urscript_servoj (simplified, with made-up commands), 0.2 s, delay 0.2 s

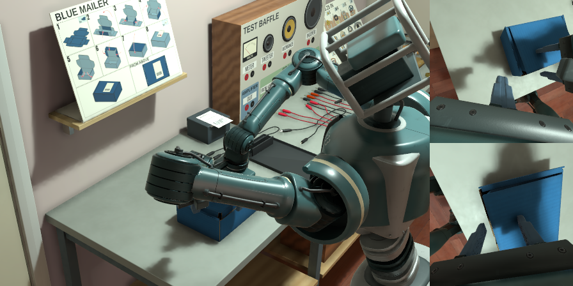R joints 103 8 -117 99 90 -64 -1, 427 12 897, 16 -1 -99, 99 1 16, 62. L joints 128 50 -140 127 84 -36 45, 423 164 959, 32 -32 -89, -50 -85 13, 0. Torso joints 397. Base. Camera -376 1104 1858, 53 -68 -50, -79 -61 -1
right: servoj([1.7938, 0.1371, -2.0400, 1.7237, 1.5682, -1.1175, -0.0089])
right: rq_move(112)
left: servoj([2.2285, 0.8812, -2.4510, 2.2150, 1.4692, -0.6318, 0.7799])
left: rq_move(255)
set_torso([0.397])
set_base([0.000, 0.000, 0.0000])

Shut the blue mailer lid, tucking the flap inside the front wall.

right: servoj([1.7352, 0.1313, -2.0126, 1.5852, 1.7674, -1.1702, -0.2079])
left: servoj([2.2318, 0.8827, -2.4499, 2.2152, 1.4761, -0.6337, 0.7754])
set_torso([0.396])
set_base([0.000, 0.000, -0.0002])
